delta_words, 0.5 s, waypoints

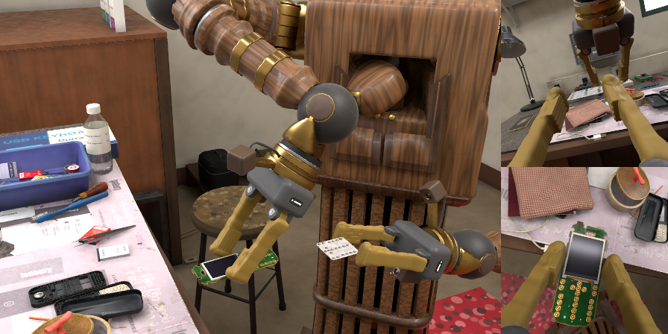R -24 377 560, -55 80 -25, -40 1 92, 42. L 133 374 585, -87 -32 -37, -39 1 92, 39. Camera 521, 0 41 91, 100 0 0

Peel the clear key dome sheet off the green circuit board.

R left 122 down 15 away 67 tipnear 1 tipleft 2 close 10 L left 8 near 4 close 10
